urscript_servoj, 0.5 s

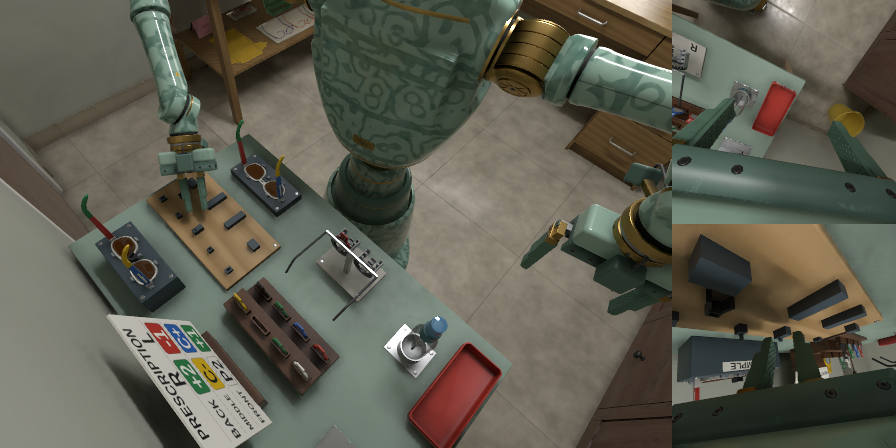R joints 88 67 -116 114 -148 17 -145, 495 -232 47, 55 51 -66, -68 73 -1, 22. L joints 152 77 -125 106 154 -131 76, 398 434 310, 0 0 -100, 0 100 0, 110. Torso joints 314. Base. Camera 736 235 759, -45 -22 -86, -53 85 6
servoj([1.5353, 1.1726, -2.0200, 1.9954, -2.5854, 0.2920, -2.5272]) # right
rq_move(204) # right
servoj([2.6478, 1.3396, -2.1747, 1.8583, 2.6829, -2.2912, 1.3265]) # left
rq_move(0) # left
set_torso([0.314])
set_base([0.000, 0.000, 0.0000])

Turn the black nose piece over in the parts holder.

servoj([1.7152, 1.0332, -2.0331, 2.0693, -2.4522, 0.9545, -2.5027]) # right
set_base([0.000, 0.000, 0.0001])
